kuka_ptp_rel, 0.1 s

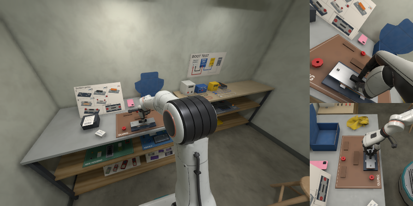R joints -6 15 107 -13 24 3, 690 73 68, 0 0 -100, 100 3 0, 1, tips 22 49 176, 23 81 178, 10 64 89, -14 61 79, -31 59 72. Torso joints 391. Camera 28 135 677, 81 -21 -55, -25 -97 0

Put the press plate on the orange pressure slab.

PTP_REL {A1 0.09, A2 -0.14, A3 0.04, A4 0.15, A5 0.11, A6 -0.27}
GRIP(0.0)
SET_thumb({thumb_x -0.5, thumb_y -10.5, thumb_z 4.0})
SET_index({index_x -1.6, index_y 10.3, index_z 4.2})
